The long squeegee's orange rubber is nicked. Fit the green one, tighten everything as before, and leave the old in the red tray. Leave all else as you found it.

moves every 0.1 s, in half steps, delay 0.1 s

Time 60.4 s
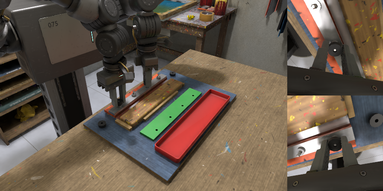C537 R476615394499600500437499423023e430509369 L500615423500600500535500406024e541520463

R502498499502376499500 L499500498500376500500e499498498
R502498499502378499500 L501500497500378500500
R502498499502384499511e499484520 L501500497500384500510
R502498499500422500500 L501500497500422500500
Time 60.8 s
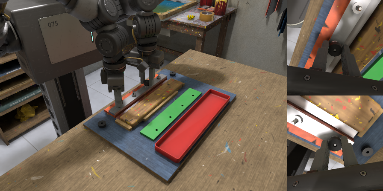C537 R476615394500600500520500402023e430506372 L500615424500600500595500468024e541521463

R500500500500470500500 L501500497500470500500
R500500500502536499500 L499500498500536500500
R500500500502590499500 L499500498500590500500e498494501
R500500500500618500500 L500500500500618500500
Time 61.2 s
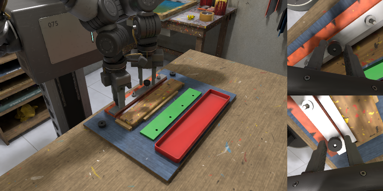C537 R476615394500600500543500410034e430505374 L500615423500600500600500492034e541521462

R498500501500622500500e500512486 L500498500500622500500
R500500500500622500500 L500500500500622500500
R500500500500622500500 L500500500500622500500e498496501
R500500500500622500500 L500500500500622500500
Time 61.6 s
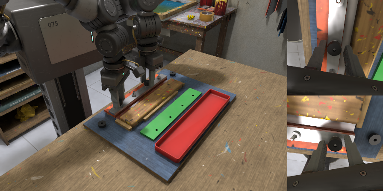C537 R476615394500600500459500409034e430508370 L500615423500600500559500419034e541521463

R499500498498622501500e503514486 L500498500500622500500
R498500501500622500500 L500500500500622500500
R498500501500620500500e501514487 L500500500498620501500e498496501
R500500500500620500500 L500500500498620501500
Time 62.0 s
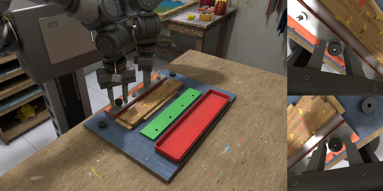C537 R476615394500600500403500474034e430511366 L500615423500600500475500403034e540520463

R500500500500622500500 L500500500500622500500
R500500500500622500500e501516487 L498500501500622500500e496496498
R500500500501620502500 L500500500500620500500
R500500500500620500500e502514489 L501500502500620500500
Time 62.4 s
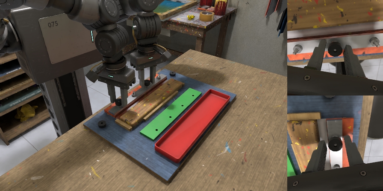C537 R476615394500600500418500558034e430515363 L500615423499600500409500458034e540520463

R500500500500616500466 L500500500500616500466
R500500500500580500500 L500500500500580500500
R498500501500538500500 L500500500500538500500
R499500498500512500500 L500500500500512500500
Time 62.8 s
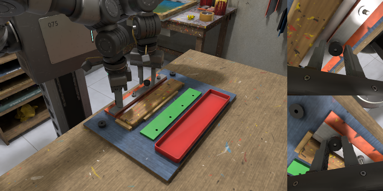C537 R476615394500600500480500598024e431518361 L500615423500600501405500532027e540520462

hold
hold
hold
hold
R499500498500450500500e498488508 L502500499500450500500e499496503
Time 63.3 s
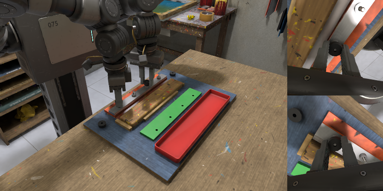C537 R476615394500600500486500599023e431518360 L500615423500600501407500537023e540520462

R499500498500402500500 L502498499500400500500
R499500498500378500500 L502500499499378498500
R499500498500376500500e498480515 L500500500499376498500e501500502
R499500498500376500500 L500500500500378500500
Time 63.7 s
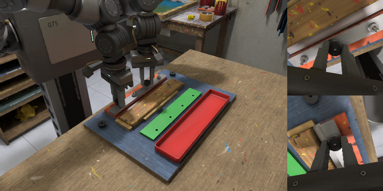C537 R476615394500600500428500569023e431516362 L500615423500600500404500471023e540520463

R499500498500378500500 L500500500500380500500
R499500498500376500500e499482517 L500498500500378500500e498498501
R501500497500376500500 L500498500500378500500
R501500497500378500500 L500500500500378500500
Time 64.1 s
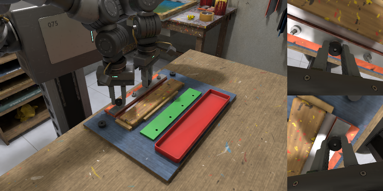C537 R476615394500600500401500488023e430512365 L500615423499600500461500408023e541520463

R501500497499378498500e499482520 L500500500500380500500e498500501
R501500497499376498500 L500500500500378500500
R501500497499376498500 L502500499500378500500
R502500499499376498500e500484522 L502498499500378500500e499500498
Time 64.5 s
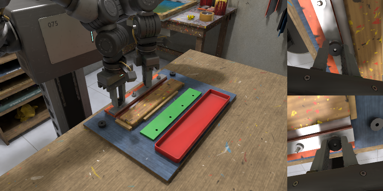C537 R476615394500600500445500416023e430509369 L500615423500600499546500411023e541520463

R502500499499378498500 L501498497500378500500
R502500499500380500500 L501500497500378500500
R502500499500386500511e499486520 L501500497500386500511e497498499
R502500499500420500500 L501500497500420500500
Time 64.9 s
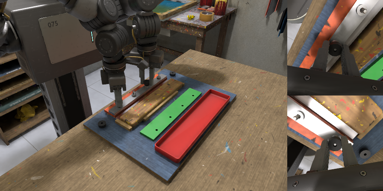C537 R476615394500600500529500404023e430506372 L500615423500600500598500478023e541521463

R502500499500470500500 L502500499500470500500
R500500500500536500500 L500500500500538500500
R500500500500590500500 L500500500500590500500
R500500500499616498500e501510483 L498498501500616500500e500498500
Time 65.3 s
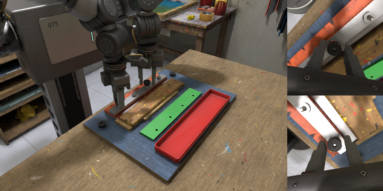C537 R476615394500600500534500406034e430505374 L500615423500600500598500482034e540521463

R500500500499622498500 L500498500500622500500
R498500501500622500500e499512484 L500500500500622500500e497496499
R500500500500622500500 L500500500500622500500
R500500500500620500500 L500500500500620500500
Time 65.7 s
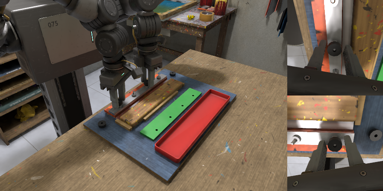C537 R476615394500600500449500414034e430508370 L500615423500600500550500413034e541520463

R500500500500622500500e502514485 L500500500500622500500e497496499
R500500500500622500500 L500500500500622500500
R498500501500622500500 L498498501500622500500
R498500501500620500500e500514486 L498500501500622500500
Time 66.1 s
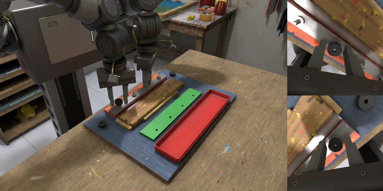C537 R476615394500600500401500484034e430511366 L500615423499600500465500406034e540520463

R500500500500622500500 L500500500500622500500
R500500500500622500500 L500500500499620498500e496494500
R500500500500622500500 L500500500500620500500
R500500500500620500500e502514489 L500500500500622500500
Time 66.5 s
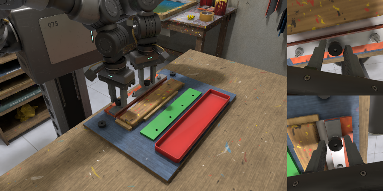C537 R476615394500600500425500566034e430515363 L500615423500600500405500468034e540520463

R501500502500612500466 L500500500500614500466
R500500500500578500500 L500500500500578500500e498494501
R498500501500532500500 L500500500500530500500
R498498501500464500500 L502500499500464500500
